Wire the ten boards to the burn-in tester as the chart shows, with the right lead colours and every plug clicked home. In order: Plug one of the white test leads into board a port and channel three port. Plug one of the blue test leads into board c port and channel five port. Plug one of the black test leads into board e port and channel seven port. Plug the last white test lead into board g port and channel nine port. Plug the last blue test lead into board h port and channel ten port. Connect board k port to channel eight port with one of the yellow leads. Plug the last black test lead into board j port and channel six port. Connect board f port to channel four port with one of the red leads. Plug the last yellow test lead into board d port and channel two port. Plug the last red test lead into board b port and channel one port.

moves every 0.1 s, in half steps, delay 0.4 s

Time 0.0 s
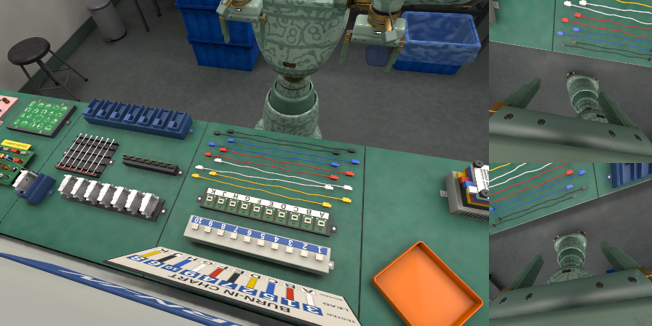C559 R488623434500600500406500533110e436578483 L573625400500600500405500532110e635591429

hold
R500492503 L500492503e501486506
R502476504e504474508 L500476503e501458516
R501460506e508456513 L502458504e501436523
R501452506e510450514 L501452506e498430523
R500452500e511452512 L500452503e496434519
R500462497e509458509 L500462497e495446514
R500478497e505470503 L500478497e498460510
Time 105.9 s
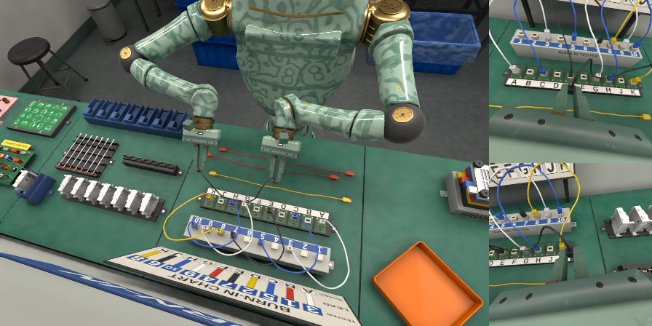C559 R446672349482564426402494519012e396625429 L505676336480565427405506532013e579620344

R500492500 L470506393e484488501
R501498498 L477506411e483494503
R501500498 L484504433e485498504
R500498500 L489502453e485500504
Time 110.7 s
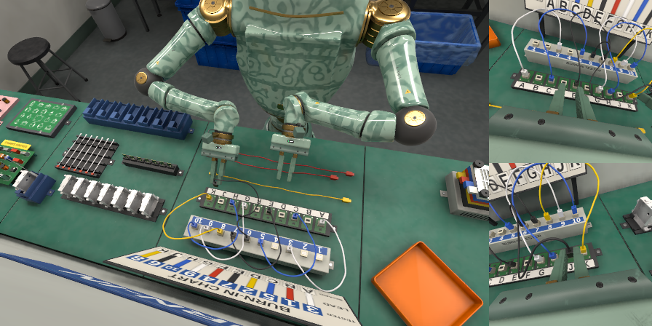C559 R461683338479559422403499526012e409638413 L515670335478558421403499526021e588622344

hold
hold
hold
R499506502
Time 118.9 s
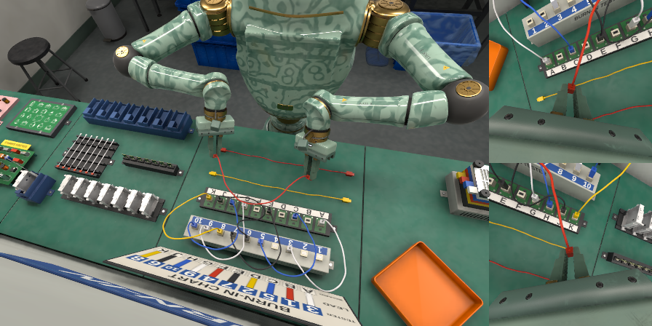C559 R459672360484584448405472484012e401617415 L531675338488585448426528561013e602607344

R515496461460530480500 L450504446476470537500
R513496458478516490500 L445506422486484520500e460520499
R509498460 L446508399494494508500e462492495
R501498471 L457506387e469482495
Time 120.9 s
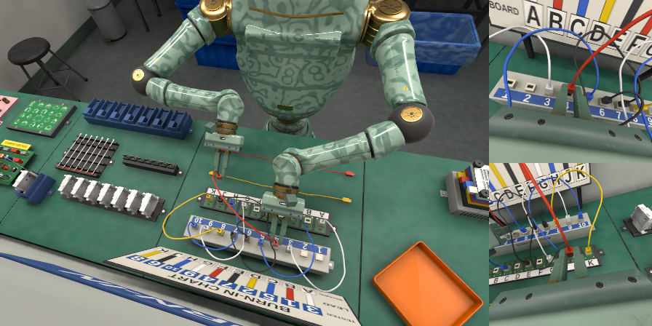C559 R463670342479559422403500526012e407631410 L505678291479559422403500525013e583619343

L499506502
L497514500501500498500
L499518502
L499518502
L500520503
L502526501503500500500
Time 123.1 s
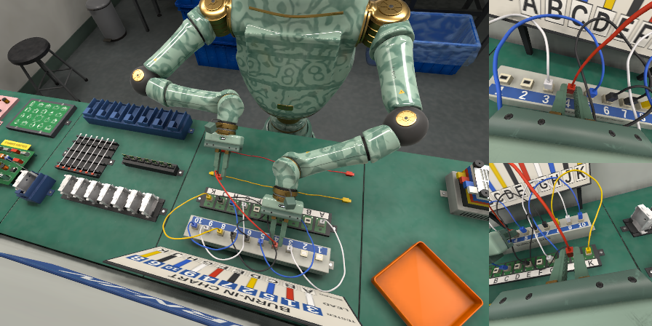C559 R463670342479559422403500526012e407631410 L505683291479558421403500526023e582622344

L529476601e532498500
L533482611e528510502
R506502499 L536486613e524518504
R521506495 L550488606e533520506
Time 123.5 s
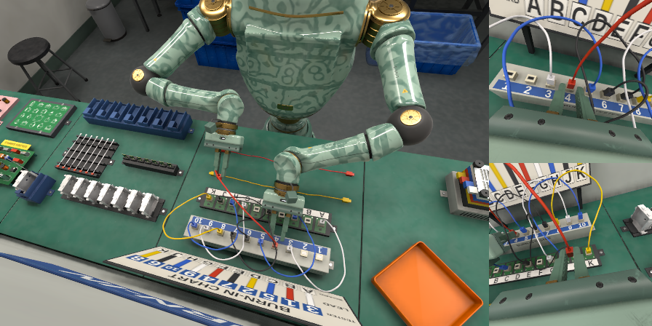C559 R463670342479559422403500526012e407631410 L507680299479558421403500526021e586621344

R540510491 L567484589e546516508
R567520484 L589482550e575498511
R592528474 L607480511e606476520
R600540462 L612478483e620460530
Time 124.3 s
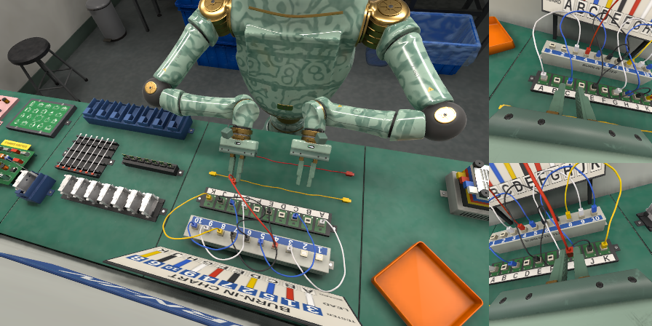C559 R480675337479559422403500526012e424639397 L534672331479558421403500526021e613620349

R499528473 L507498497
R496514488
R498504496
hold
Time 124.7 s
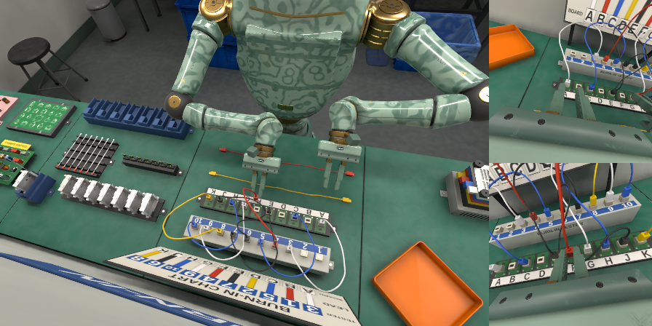C559 R491685328479558422403500526012e434643392 L547670327479558421403500526021e625615354

hold
hold
hold
R497506500
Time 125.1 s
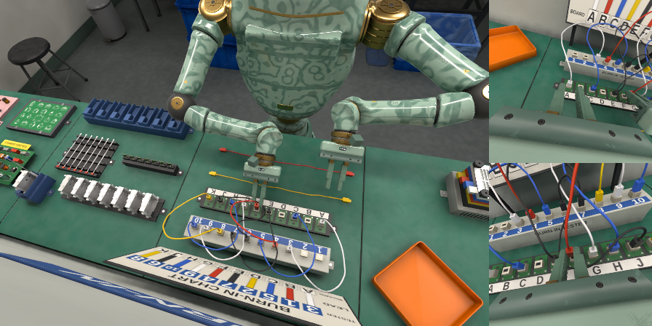C559 R491689324479558422403500526012e436643391 L548670326479558421403500526021e626615355

R494512501
R497516500
R499516502501500498500
R500520503503500500500e501500498
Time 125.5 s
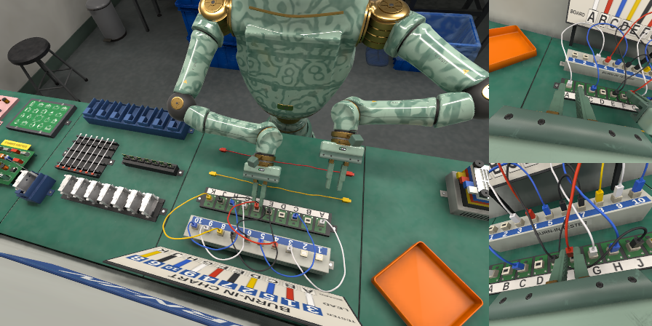C559 R491689324479558422403500526012e436643391 L548670326479558421403500526021e626615355

R499524502504500501500
R498530503507500500500
R497534505510500497500
R497536505
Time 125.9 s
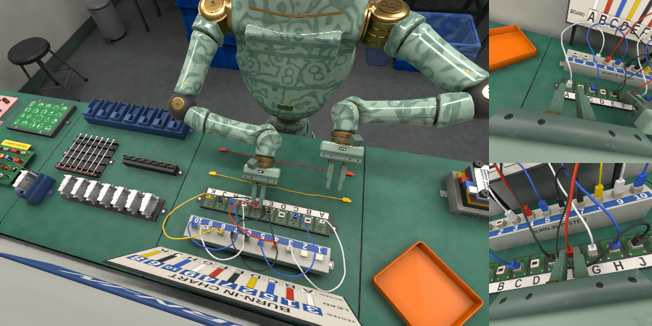C559 R491692324480559422403501526012e436643392 L548670326479558421403500526021e626615355

hold
hold
R497536505514500498500
L500500497
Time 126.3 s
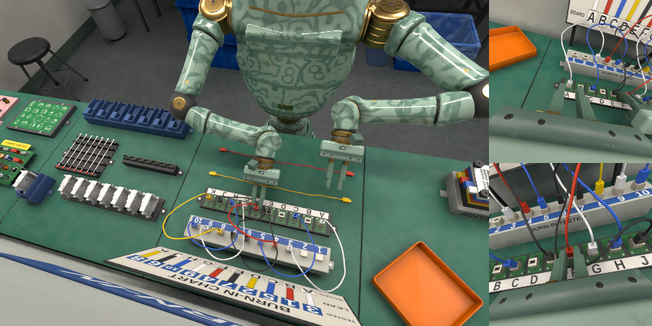C559 R491694324479558421403500525012e436644392 L548669327479558421403500526021e626615355

hold
R497534505
R498518503507500497500
R499500502501500498500
R499496502
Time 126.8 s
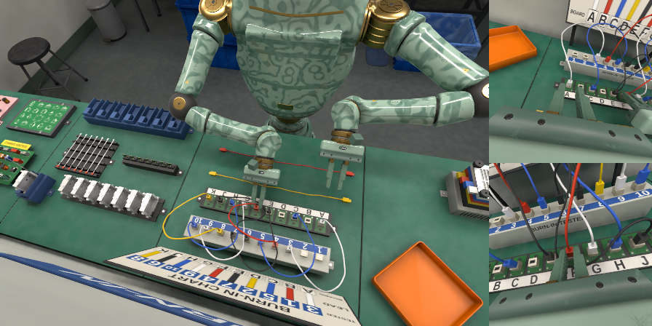C559 R491694324479558421403499525012e436644392 L548669327479558421403500526021e626615355

R500496500500500500510e501492496
R499496502499500502508
hold
R500500500
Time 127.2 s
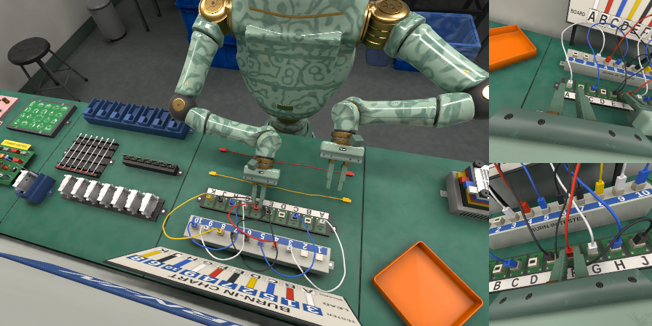C559 R491694324480558421403500525012e436645392 L548670326479558421403500526021e626615355

R500498503 L500500500501502498500
R503486519 L504502501503506495500
R502474538 L510502500506510487500
R497470549506496502500 L513502502514520473500
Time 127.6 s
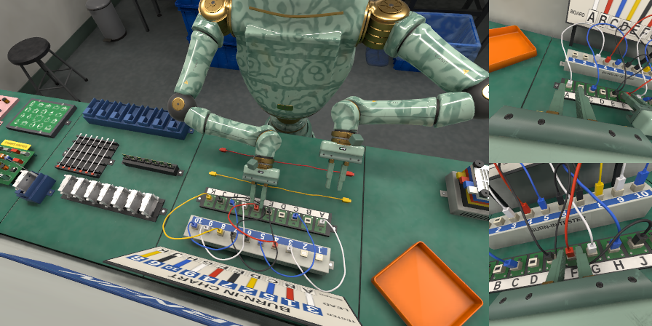C559 R490693324479558421403499525020e436644391 L548669326479558421403500526021e626615355

R490468546513492506500e471484509 L517504504522530462500
R482472543524482514500e464462502 L518504505525534457500
R476476542534472521500e460446499 L519504508525534457500
R470478540542466524500 L519506508524532458500
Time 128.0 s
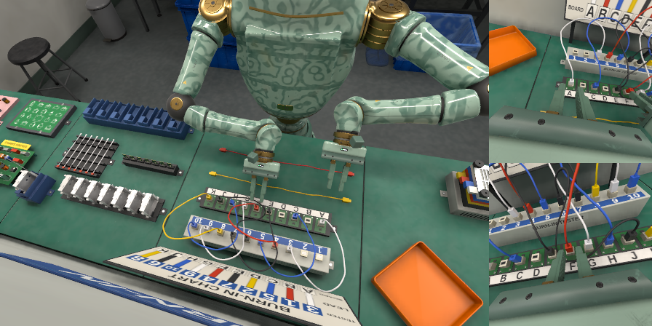C559 R491690330480559421403499524020e434644393 L549670326479563425405506532021e628613355

R465480536545464527505 L517508507523532460505
R460482536545464527500 L518510505523532460500
R453482536546464525500 L518510505523532460500
R446484535546464525500 L518512505523532460500
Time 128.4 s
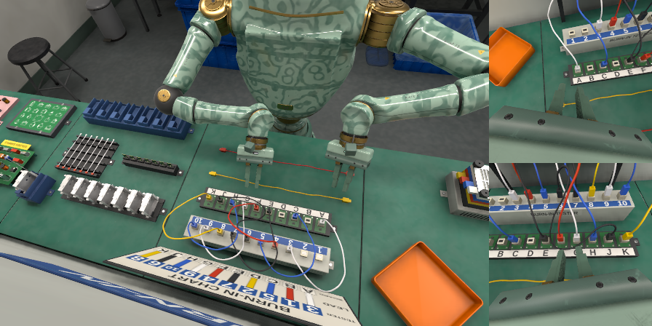C559 R486684339484571432401484507020e427638394 L553671327485581443421525557021e629603356

R442488535545464527500 L517514504521530459500
R443492533545464527500 L517518504521530459500
R445496530545464527500 L517518504522530462500
R449502528547464528500 L517520504522532462500
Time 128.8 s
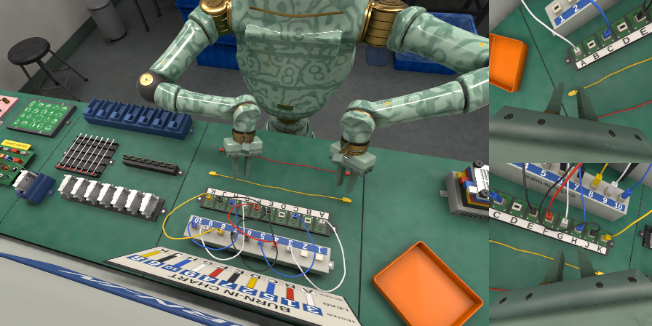C559 R477680347484587454409469473025e419625395 L557673328498592460447533578026e625596354

R454506524547466528500 L514522505522532462500
R458512522547464528500 L514526505523532460500
R463518521545464527500 L512528504523530460500
R470524518545466527500 L509530504522530462500
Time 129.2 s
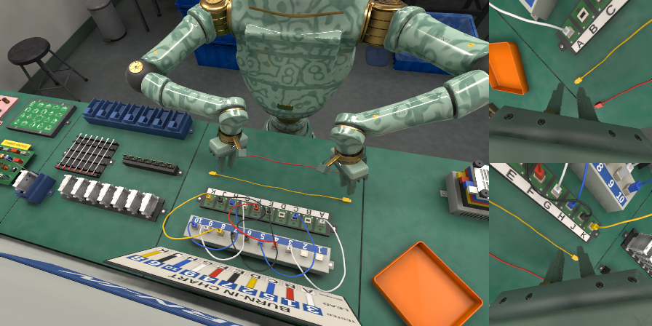C559 R464679355474595482430469436025e414615396 L561678329521595475480529594026e613593349

R475528514543466525500 L509530504521530463500e435530484
R480538511537470521500 L509538504517524468500e455546488
R486546510529476518500 L506542502512518476500e467548492
R490542508516486511500 L504538501506510487500
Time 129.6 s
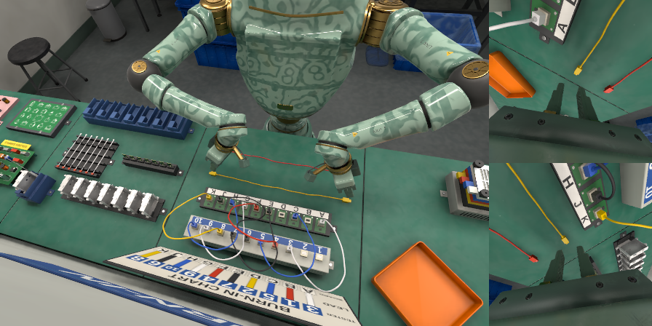C559 R456682358459591503453481414025e418613393 L563683330541590483506515599026e603594346

R497534505 L503530502
R499518502 L500516503
R500506503
hold
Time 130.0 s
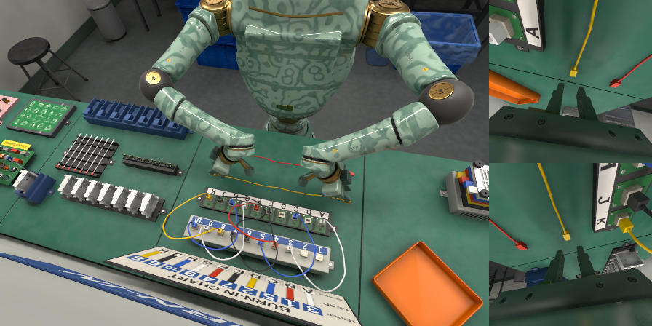C559 R452691360444581515473500404025e426618388 L565691330557581486524500597026e592603343

R500500500
R500502500500500500494 L500500500500502500494
R499510502 L500508500
R498518503 L502518501
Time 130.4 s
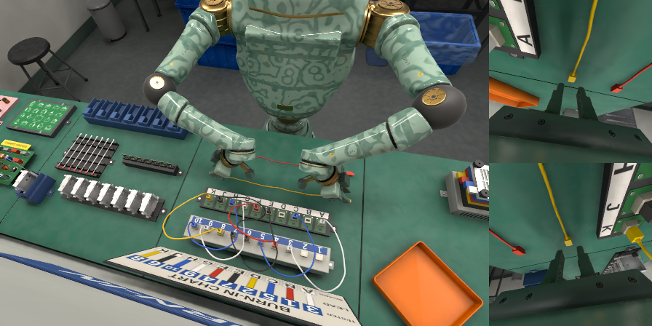C559 R452694361443581515474500403025e427621388 L565694330557581486525500597026e591606343

R498524503 L502524501499500502500
R498526503 L500526500
R500518503498500499500 L499520502
R502512501 L499512502
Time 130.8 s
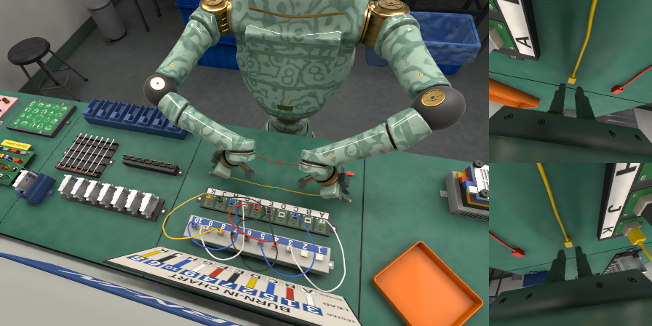C559 R452696361443581515474500403019e427622388 L565696330557581485526500597020e591607343

Re499512504
hold
hold
hold
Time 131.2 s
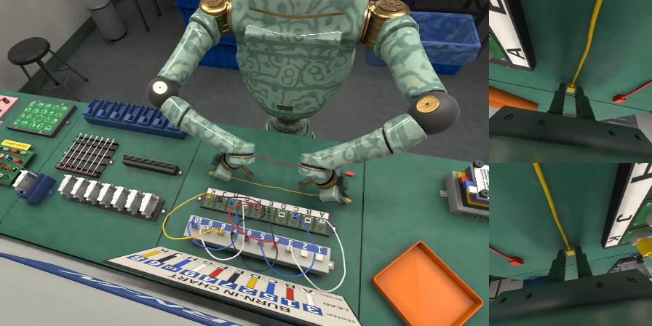C559 R451701361443581515474500403019e427626389 L565701330557581485526500597020e590610343

R499500502500498500480 L500498500500500500480
hold
R500498500500500500500
hold
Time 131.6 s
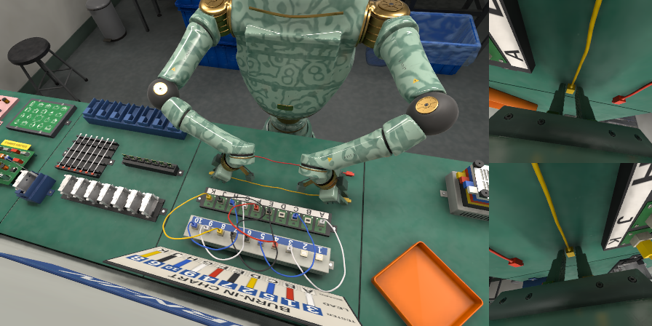C559 R451701361444581515474500403019e427627389 L565701330557581485526500597020e590611343

R506486499498502499500 L497488500499498502500
R511466498494504498500 L490466503497496505500
R519446494482514490500 L482446505490488518500
R524432487468528480500 L476434500482474533500
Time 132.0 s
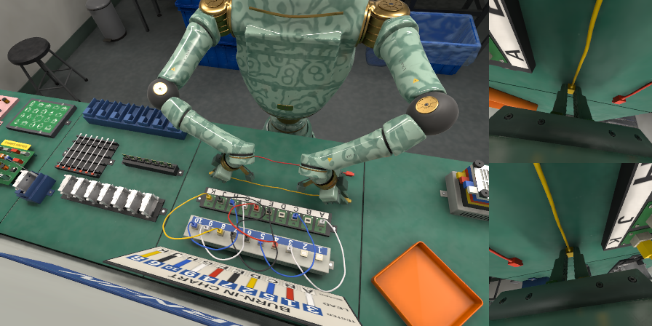C559 R451701361444581515475500403012e427627389 L565701330557581485526500597013e590611343

R528430485458536473500 L473434496475464543500
R528438485455538473500 L473442496473462545500
R527446482455538473500 L472452495475462546500
R528454481453538472500 L473460493474462548500
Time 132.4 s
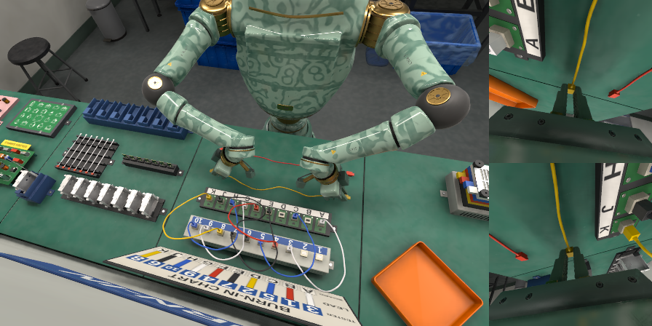C559 R454693360449585511467492406012e425622389 L562693331550585484518508598013e592606343

R531460480453538472500e474502526 L471466492474462548500
R534466480453538472500 L470472491474462548500
R535472478453538472500 L470480491474462548500
R536478476453538472500 L468488490471462548500
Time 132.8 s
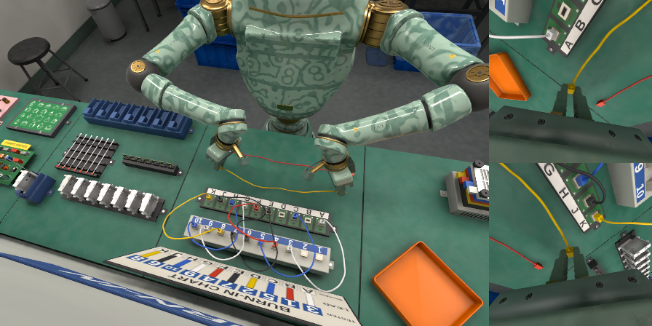C559 R460680356468594491439472426012e417614394 L556681329524594476484528595013e606597346

R539484476453538472500 L466494489471462548500
R538488478453538472500 L466496489474462548500
R537492479453538472500 L468500487474462548500
R533494481453538472500 L471502485472462547500
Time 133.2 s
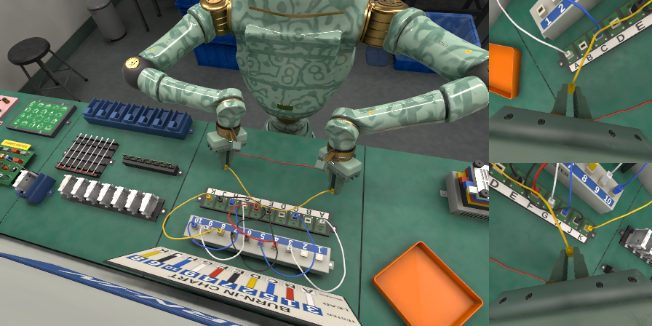C559 R469673351482591462413467464012e412616399 L548675327497591458442533575013e617599350

R531496483453538472500 L471502485471462548500
R530496482453538472500 L471502482471462548500
R529496479462530478500 L465504463477470540500
R528496471476518488500 L457506433487484522500
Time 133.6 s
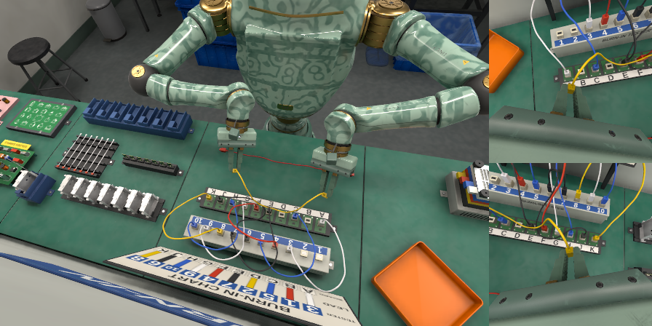C559 R476671346485578440403478496012e414621398 L542675324484579440417522552013e619605350

R520498468491508496500 L454508409496494509500e455500483
R507498476 L459506391498498503500e458486483
R499498484 L468502392e463486486
R497498493 L476500412e466488489
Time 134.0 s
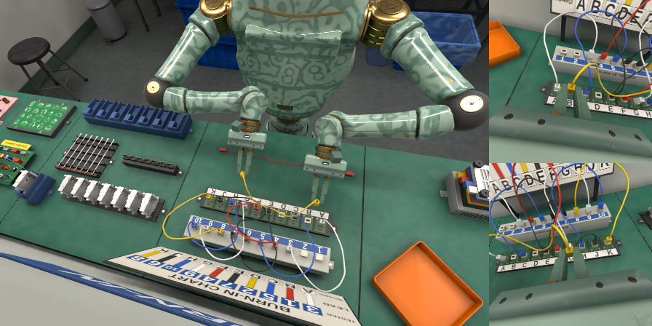C559 R482670342480560423403498524012e421632396 L535676318479560423404502527013e615618349

R500500497 L482500431
L488500450
L492500470
L496498488
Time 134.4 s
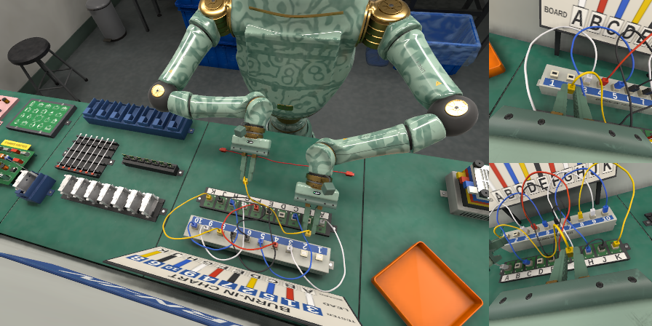C559 R484670337479559422403500526012e424633393 L527678295479558421403500525013e606618346

hold
hold
hold
L500506500
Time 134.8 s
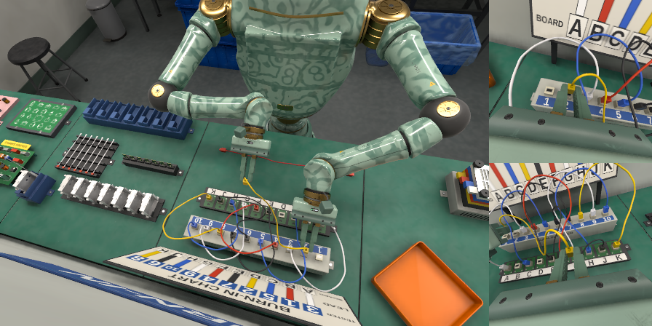C559 R484670336479559422403500526012e424633393 L525678286479558421403500526013e601617345

L499512502503498500500
L499516502
L499518502
L500520503
L503526502503500500500
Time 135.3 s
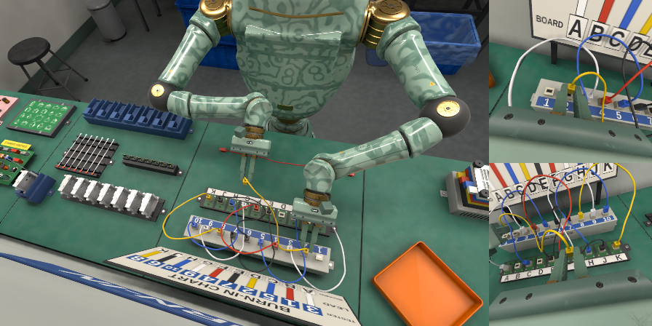C559 R484670336479559422403500526012e424633393 L525679286479558422403500526013e600617345

L503538502508500499500e494506501
L505544503512500496500e488506499
L505542503e488508499
L505544503
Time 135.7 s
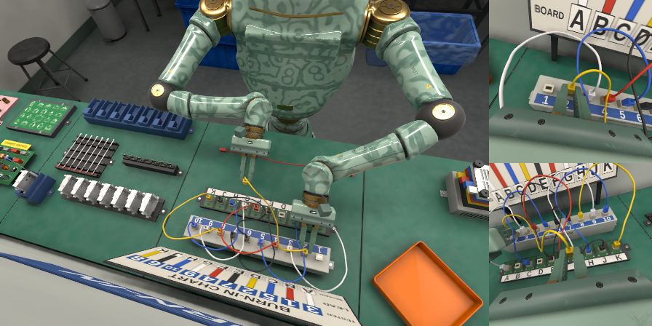C559 R484670337479559422403500526012e424633393 L525682286480559421403500525013e599619345

hold
hold
L503520502507500497500
L502502501503500500500
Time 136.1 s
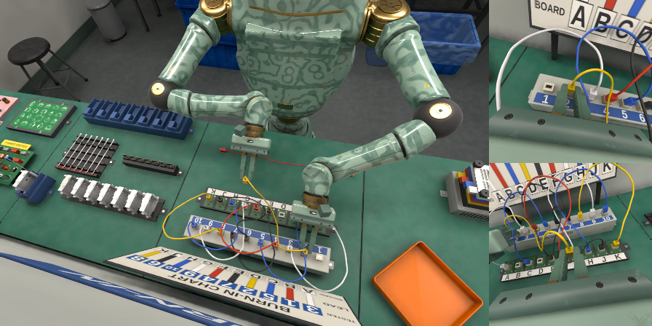C559 R484670337479559422403500526012e424632393 L525683286480558421403500525013e599620345

L499496502502500501500
L499496502500500500510
R500496503 L500496500500500500508
hold
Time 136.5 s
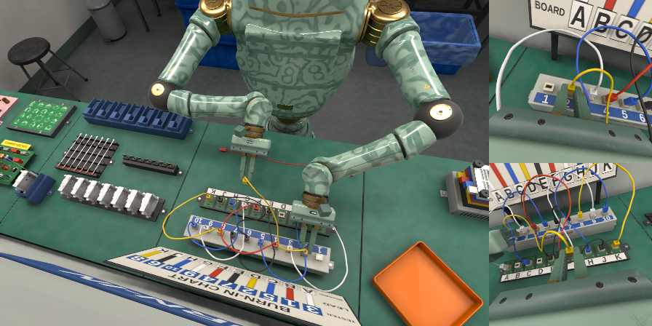C559 R484670337479559422403500526012e424633393 L525683286480558421403500525013e599620345

hold
L501498506
L507488525
L513480548e522488503
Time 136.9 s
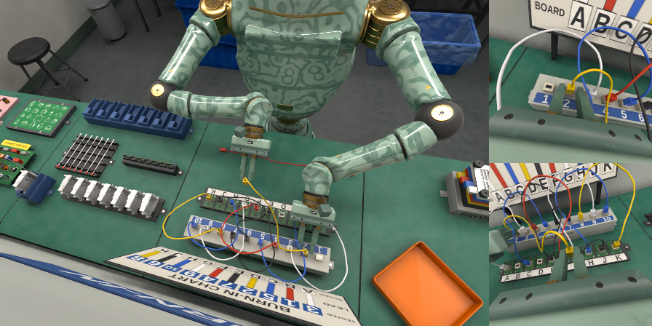C559 R484670337479559422403500526012e424633393 L525683286479558421403499525021e599620345

L521476578e533488506
L528478603e539498510
R502500501 L533482613e540508513
R506500499 L536486613e539514515
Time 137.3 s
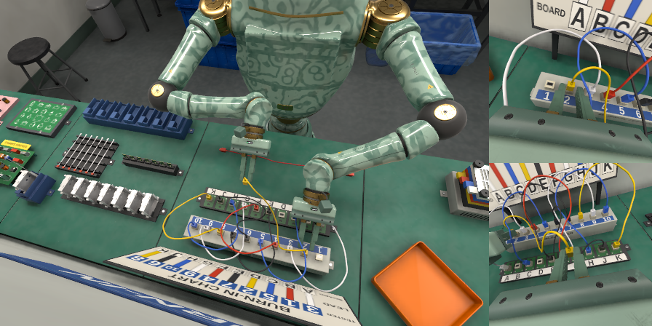C559 R484670336479559422403500525012e424632393 L526680291479558421403499525021e602619345

R521506495 L551484602e547512520
R541512490 L569478583e564502527
R570520483 L590472539e591480541
R590528475e587524463 L604466495e608460558
